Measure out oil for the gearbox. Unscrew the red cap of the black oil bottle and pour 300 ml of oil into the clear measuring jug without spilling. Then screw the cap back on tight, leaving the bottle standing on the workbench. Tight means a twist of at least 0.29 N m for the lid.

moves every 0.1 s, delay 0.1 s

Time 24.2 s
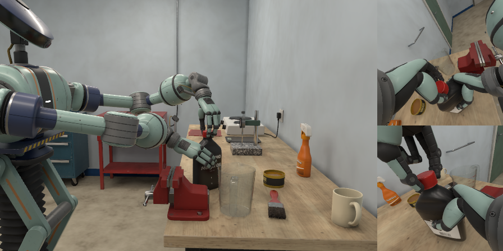C510 R518582540561565545559500420049t515518624i521583626m504583625r488583622e449537462 L518555539500600501455499589031t516477624i524431625m507429625r490460565e441533601

L499500500500498500500i498515496m499514495r500500497
R498503500 L499501500500495499500t502469489i498517495m500516494r500500497
L500501500500491499500t503466487i498518494m500518493r500500497
L500501501499487500500t504462485i497520494m500520493r500500497
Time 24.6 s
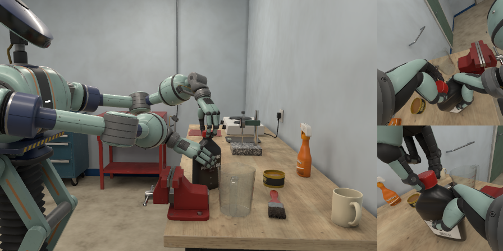C510 R517582540561565545559500420049t515518624i521583626m504583625r488583622e449537462 L518555539501600501451500587030t514477624i524433625m506430625r490460561e440533602

L501501501499487500500t505462485
Lt507462485i496518494m499520492r500499497
hold
hold
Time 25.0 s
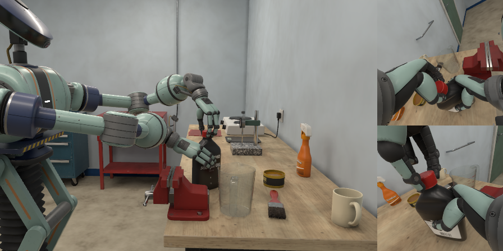C510 R517582540561565545560500420049t514518624i521583626m504583625r488583622e449537461 L518555539500600500440500580030t511477624i524434625m507430625r490459558e439533603

L501502502500490500500t510461484r500499499
L501502502500481500500
Rt499538487i500489499 L502502502500476500500
L502502502500471500500t514461484r499499499
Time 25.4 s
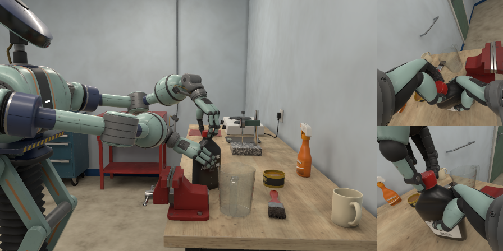C510 R517582540561565545560500420049t513518624i521582626m504583625r488583622e449537461 L518555539500600500428500570029t508477624i524434625m508429625r490458556e438533604

L502501503500463500500
L503501503500456500500t520460484i498515495m497521491
Rt502537487r500492499 L503501503500452500500t522460484
L502501502501450500500
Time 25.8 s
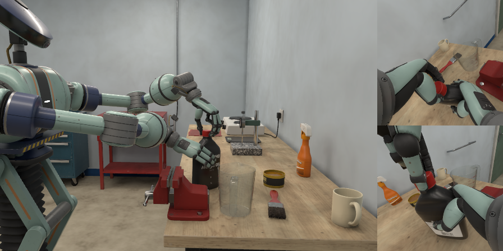C510 R517582540560565546560500420049t512518624i522582626m504583625r488584622e449537461 L518555539500600500403500523029t510477624i524435625m508430625r489457555e440532602

L502500501501450499500t510461483i497519493m498519492
L501499500500451499500t500462484m499516493
L501499500500452499500
L501499500500452500500t496462485m501515494e524486458
